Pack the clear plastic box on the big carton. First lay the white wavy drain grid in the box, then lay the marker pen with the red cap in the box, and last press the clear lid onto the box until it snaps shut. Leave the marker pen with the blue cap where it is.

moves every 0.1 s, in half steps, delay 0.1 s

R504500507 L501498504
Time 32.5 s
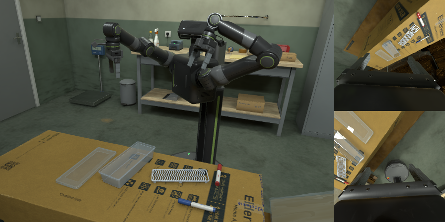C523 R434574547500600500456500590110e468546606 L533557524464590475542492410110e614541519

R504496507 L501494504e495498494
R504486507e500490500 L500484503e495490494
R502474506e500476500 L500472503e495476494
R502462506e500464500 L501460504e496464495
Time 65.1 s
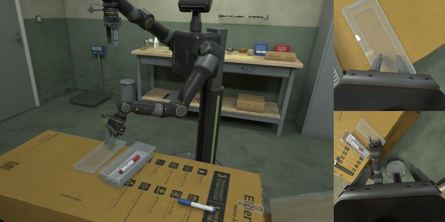C523 R434536546500600500456500590110e468508606 L428656509463589474442500582040e517618549

L500478503
L501492502
hold
hold
hold
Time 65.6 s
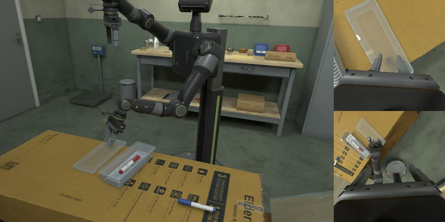C523 R434536546500600500456500590110e468508606 L428653509463589474442500582040e516618548

hold
L498498501
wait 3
L507480505493504501500
L512462508484510500500
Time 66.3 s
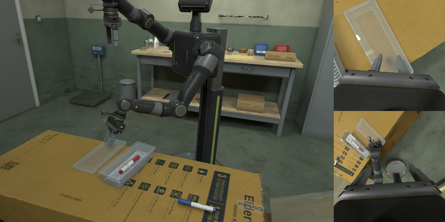C523 R434536546500600500456500590110e468508606 L428653509463589474442500582040e516617548

L517466511472518500500
L520480515460522502500
L524490516457526502500
L521492516457526502500
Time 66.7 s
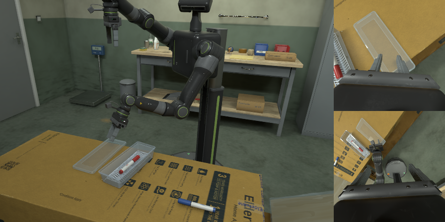C523 R434536546500600500456500590110e468508606 L431647511458582461453517586040e521622556

L520496515454526502500
L520498515454526502500
L520496517456526503500
L520496517456526503500
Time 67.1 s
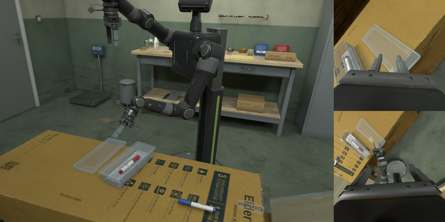C523 R434536547500600500456500590110e468508606 L436646514448566446470545584040e530629570

L520498517456526503500
L520498517456526503500
L518498519454526502500
L518496519454526502500
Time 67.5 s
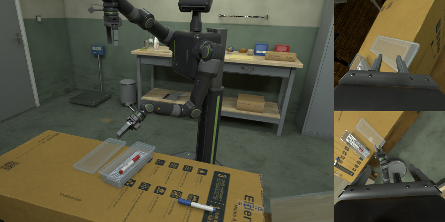C523 R434536547500600500456500590110e468508606 L440646518433543439487574566040e544632583

L518496521457526502500
L519498523457528502500
L521500522456528503500
L522502523456526503500
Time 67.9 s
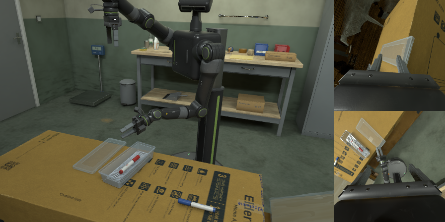C523 R434537547500600500456500590110e468508606 L444646522420522444497592539040e555634586

L522508526457526502500
L520514527459526503500
L518530521466522503500
L516544516476516502500
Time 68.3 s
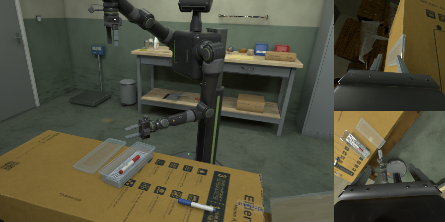C523 R434537547500600500456500590110e468508606 L448648527411506455500599512040e561634585

L509544508486506502500
L503536503
L498518501
L500504503
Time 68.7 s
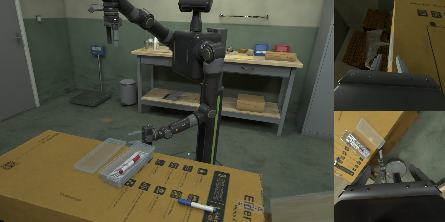C523 R434537547500600500456500590110e468508606 L450657528408500460500600500040e563634582

hold
hold
L486498496500502500500
L474500491
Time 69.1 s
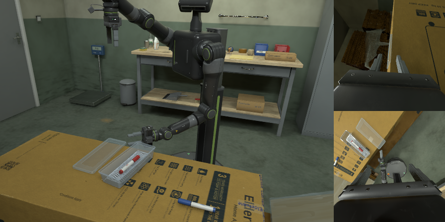C523 R434536547500600500456500590110e468508606 L450658528408500460500600500040e563635581

L470498489
L474498491
L475498492
L475498492
